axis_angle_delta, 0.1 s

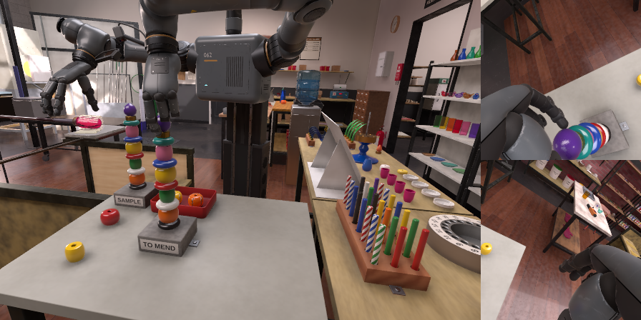R 552 -250 308, 0 0 -100, 100 0 0, 96, tips 17 -13 122, 29 106 123, 6 107 125, -18 107 121. L 586 107 310, -38 -16 -91, -77 -50 40, 27, tips 17 -16 123, 26 -75 125, 6 -44 67, -13 -42 60. Camera 1005 491 401, -86 -40 -31, -43 90 3

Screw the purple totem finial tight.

right position: 0.0 0.0 0.0
left position: -0.2 0.0 0.1; rotation: 0.01 0.00 1.00 27.4; gripper: 2.8; thumb: 0.0 0.1 0.0; index: 0.0 -0.1 0.0; middle: 0.0 0.1 0.7; ring: 0.0 0.1 0.5
